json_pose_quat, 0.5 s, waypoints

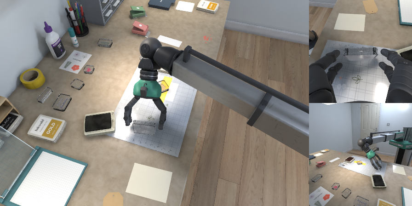R 775 498 52, -55 37 -75, 56 83 0, 96, tips 18 -56 147, 18 56 146, -18 56 147, -18 -56 147. Camera 416 642 714, 52 -26 -82, -45 -89 0
{"arm": {"position": [0.775, 0.498, 0.052], "rotation": [0.340, -0.277, -0.893, -0.103], "gripper": 0.096, "thumb": [0.018, -0.056, 0.147], "index": [0.018, 0.056, 0.146], "middle": [-0.018, 0.056, 0.147], "ring": [-0.018, -0.056, 0.147]}}

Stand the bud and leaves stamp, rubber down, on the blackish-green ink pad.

{"arm": {"position": [0.775, 0.498, 0.033], "rotation": [0.343, -0.277, -0.892, -0.104], "gripper": 0.094, "thumb": [0.018, -0.054, 0.147], "index": [0.018, 0.054, 0.146], "middle": [-0.018, 0.055, 0.147], "ring": [-0.018, -0.055, 0.147]}}
